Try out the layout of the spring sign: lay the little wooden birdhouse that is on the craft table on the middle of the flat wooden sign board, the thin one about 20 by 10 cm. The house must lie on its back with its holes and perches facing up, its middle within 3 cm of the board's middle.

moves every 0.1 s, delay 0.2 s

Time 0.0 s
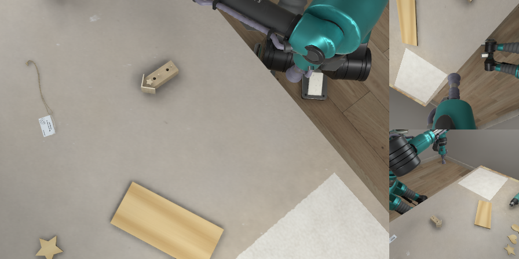C579 R537661301488599490506511599040e482626338

hold
R498501500498500498500
R495503501494501495500
R491506502490501492500
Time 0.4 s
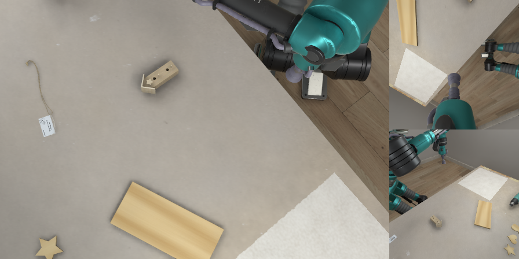C579 R537661301489599489506511599040e482626338

R489508502487501491500
R487509502486501490500e478526528
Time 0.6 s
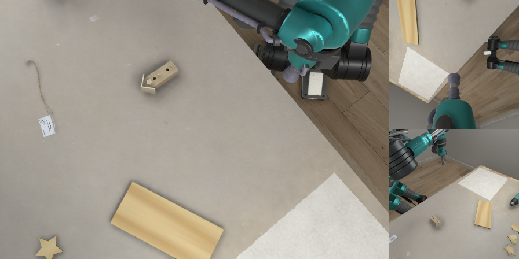C579 R536662301493598484508517598040e480628341

R486509503485502489500e479530532
R485509503485502490500e480527538
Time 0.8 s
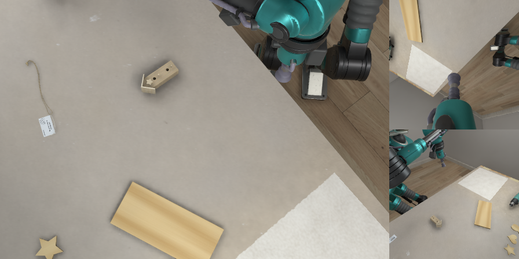C579 R533664301500596473510527596040e475632346

R485510504485502491500
R483512504484503492500
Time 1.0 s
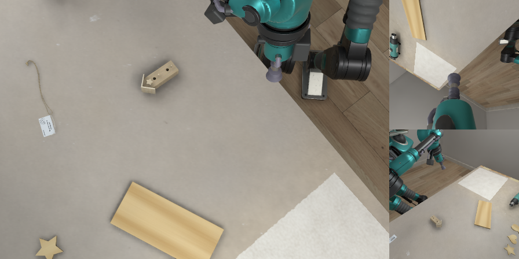C579 R530666302507592462514537592040e470638354

R481513505484504492500
R477516507484505494500
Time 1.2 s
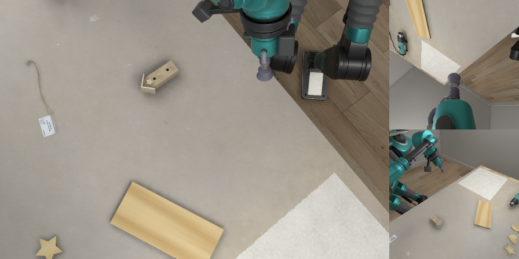C579 R526668303512587451518546587040e467644363

R472521510485507497500
R467526513490509500500
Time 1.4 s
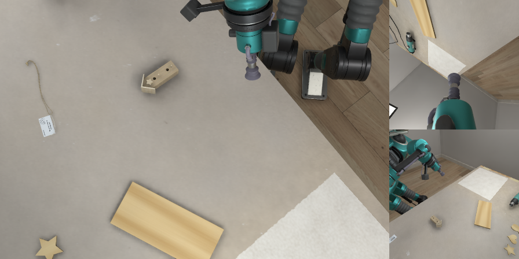C579 R522671304514579441524555580040e465650373

R463529516498510503500
R465529516506511505500
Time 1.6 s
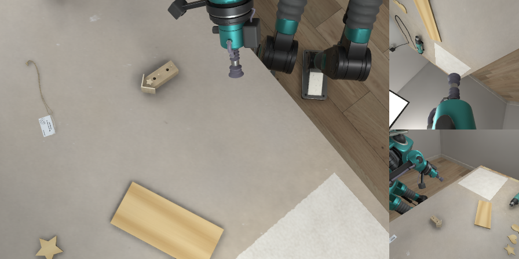C579 R515676307511572432529563572040e465657387

R470525515512510505500e505506515
R476521512515508504500e500502503
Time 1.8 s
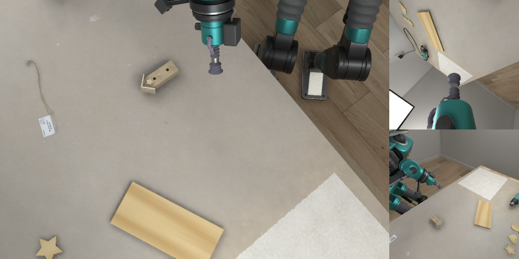C579 R507683310504573432533564570040e468661398

R480518511517507503500e497497495
R483516511518506502500
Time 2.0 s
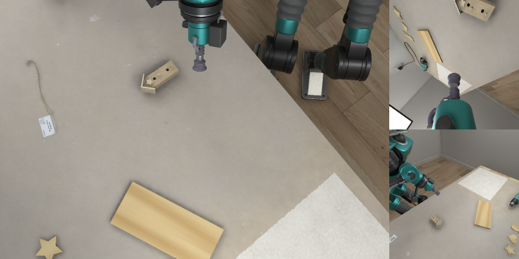C579 R501688314497579439536558573040e469662402

R485514510518505501500
R486513509518505500500
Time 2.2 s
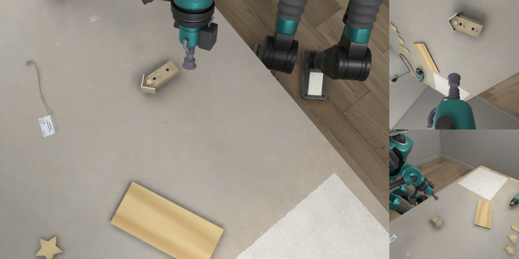C579 R497692316493586450539548578040e469662401

R486513509518505499500
R487512509518504499500
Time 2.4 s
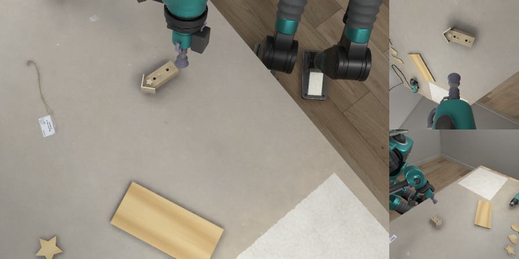C579 R494695318492592462542537583040e468661399

R489511508517504498500
R491509507513503498500
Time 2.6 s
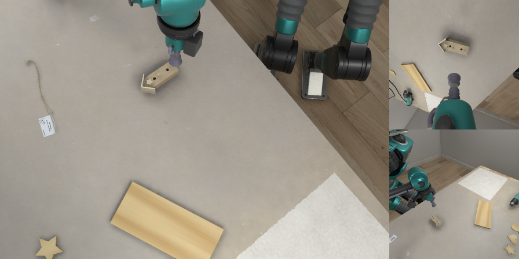C579 R491698321492597476545525585040e467659396

R493508506510502499500
R496505503506501499500
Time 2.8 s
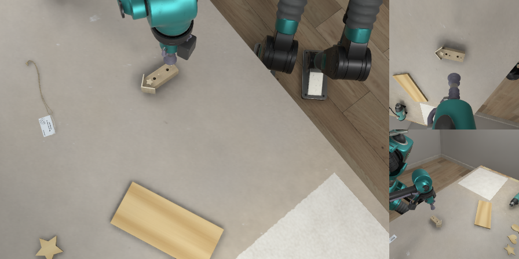C579 R489700322493599488548514587040e467658393

R498502501503501500500
hold
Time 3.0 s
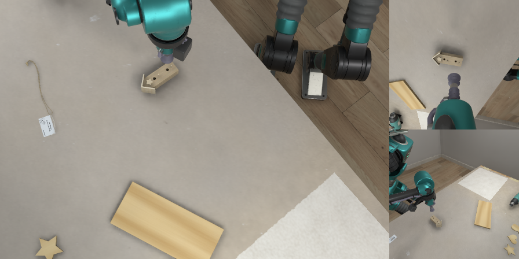C579 R487702323494600494549508587040e466658392

R500499500500500500500
hold
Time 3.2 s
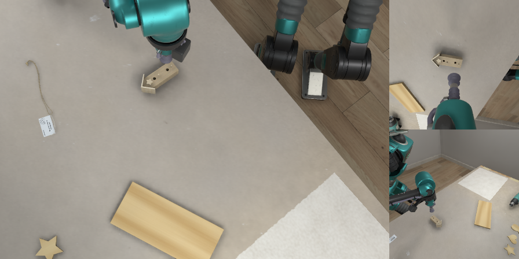C579 R487702324494600496550507587040e466658391

R500500500
R500507499
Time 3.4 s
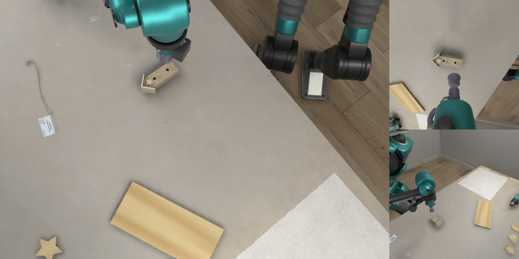C579 R487702324494600496550507587040e466658391

R498518497
R497524497
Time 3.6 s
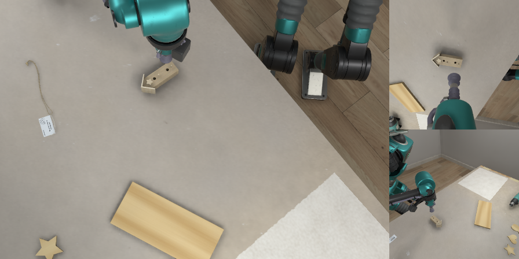C579 R487703323494600496550507587040e466658391

R498525497500500500460
R499521498
